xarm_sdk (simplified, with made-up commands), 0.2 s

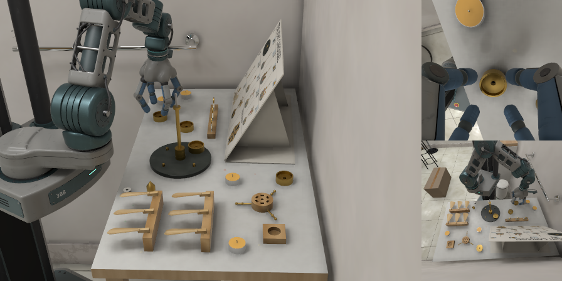R 118 458 50, -5 -2 -100, 87 -49 -4, 60, tips 0 -40 157, 39 0 158, 0 39 158, -39 0 157. Base. Camera 1058 -693 803, -47 72 -52, 85 53 -3
arm.set_servo_cartesian([118.1, 458.3, 49.9, -177.9, 2.7, 60.6])
arm.set_gripper_position(317)
arm.move_thumb(0.0, -39.6, 156.9)
arm.move_index(39.3, 0.0, 157.7)
arm.move_middle(0.0, 39.3, 157.6)
arm.move_ring(-39.1, 0.0, 157.3)
base.move(0.0, 0.0, 0.0)

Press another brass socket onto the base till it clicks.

arm.set_servo_cartesian([118.6, 459.2, 25.5, -177.7, 2.5, 60.6])
arm.set_gripper_position(319)
arm.move_thumb(0.0, -39.5, 156.9)
arm.move_index(39.8, 0.0, 157.5)
arm.move_middle(0.0, 39.2, 157.6)
arm.move_ring(-38.9, 0.0, 157.2)
base.move(0.1, 0.0, 0.0)
